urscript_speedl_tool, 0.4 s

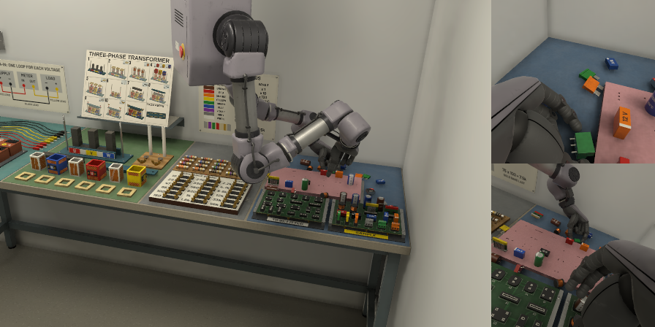R 301 666 1402, -26 97 5, 32 3 95, 45, tips 15 17 124, 23 77 126, 5 77 125, -11 40 66, -27 38 59. L 379 848 1766, 9 78 -62, -94 -13 -30, 19, tips 14 -23 124, 23 -71 125, 5 -44 74, -11 -40 66, -27 -38 60. Base. Camera 844, 1 42 91, 100 -3 0

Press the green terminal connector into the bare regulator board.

speedl(in_tool([-0.001, 0.000, 0.000, 0.00, 0.00, 0.00]), a=5) # right
rq_move(135) # right
set_thumb([0.000, 0.000, 0.000]) # right
set_index([0.000, 0.000, 0.000]) # right
set_middle([0.000, 0.000, 0.000]) # right
set_ring([0.000, 0.000, 0.000]) # right
set_little([0.000, 0.000, 0.000]) # right
speedl(in_tool([-0.001, -0.001, 0.001, 0.00, 0.00, 0.00]), a=5) # left
rq_move(208) # left
set_thumb([0.000, 0.000, 0.000]) # left
set_index([-0.001, 0.013, 0.000]) # left
set_middle([0.000, 0.000, 0.000]) # left
set_ring([0.000, 0.000, 0.000]) # left
set_little([0.000, 0.000, 0.000]) # left
set_base([0.000, 0.000, 0.000])
